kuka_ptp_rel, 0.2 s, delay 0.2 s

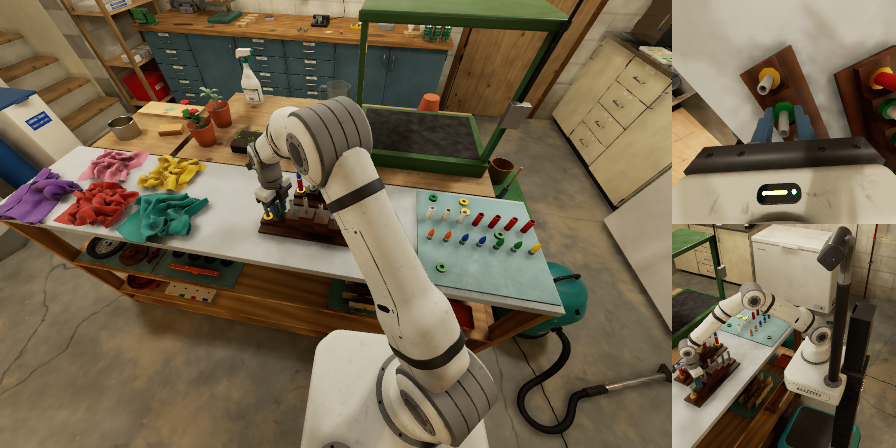R joints -41 45 84 0 51 -22, 523 410 84, -1 0 -100, 90 -45 -1, 29. Torso joints 562. Base. Camera -1 159 707, 62 7 -79, 11 -99 0

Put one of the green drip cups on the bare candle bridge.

PTP_REL {A1 0.01, A2 0.18, A3 -0.12, A4 0.00, A5 -0.05, A6 -0.01}
GRIP(0.2)
